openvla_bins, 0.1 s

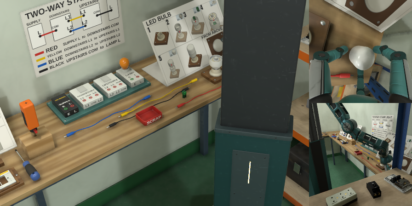R 388 -192 2200, 6 34 94, 86 -50 12, 72, tips 0 -45 153, 38 22 152, -38 22 152. Base. Camera 1240, -6 -79 -61

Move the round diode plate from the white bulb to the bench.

127 118 120 122 132 133 124 128 128 128 128 128 128 128 128 128 128 128 128
